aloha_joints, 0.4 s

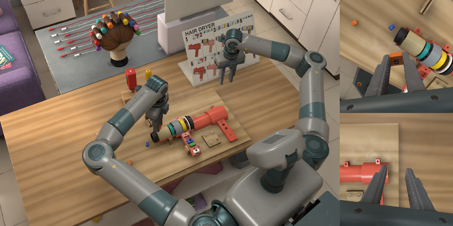R joints 90 55 -80 96 -89 99 -119, 620 -377 178, 0 0 -100, -34 -94 0, 38. L joints 93 20 -83 97 -86 98 -73, 595 42 192, 0 1 -100, 50 -87 0, 25. Torso joints 663. Base. Camera -149 546 1502, 47 -36 -80, -61 -80 0
[1.626, 0.357, -1.446, 1.693, -1.508, 1.711, -1.276, 0.20, 1.569, 0.955, -1.399, 1.675, -1.555, 1.736, -2.075, 0.30, 0.663, 0.000, 0.000, 0.000]

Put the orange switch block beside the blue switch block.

[1.590, 0.242, -1.458, 1.713, -1.540, 1.681, -1.512, 0.14, 1.569, 0.955, -1.398, 1.676, -1.555, 1.736, -2.075, 0.30, 0.663, 0.000, 0.000, 0.000]
